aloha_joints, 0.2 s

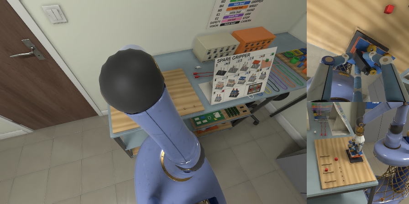R joints -70 24 -68 128 27 46 75, 395 54 132, 0 -5 -100, -1 -100 5, 30, tips 0 -23 147, 20 11 147, -20 11 147. Torso joints 517. Base. Head -15 57. Camera 7 133 728, 52 -14 -84, -27 -96 0
[-1.219, 0.416, -1.182, 2.226, 0.473, 0.811, 1.310, 0.21, 0.000, -0.023, 0.147, 0.020, 0.011, 0.147, -0.020, 0.011, 0.147, 0.517, 0.000, 0.000, 0.000, -0.269, 0.999]

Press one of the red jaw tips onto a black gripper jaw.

[-1.309, 0.361, -1.274, 2.191, 0.390, 0.883, 1.379, 0.21, 0.000, -0.023, 0.147, 0.020, 0.011, 0.147, -0.020, 0.011, 0.147, 0.517, 0.000, 0.000, 0.000, -0.269, 0.999]
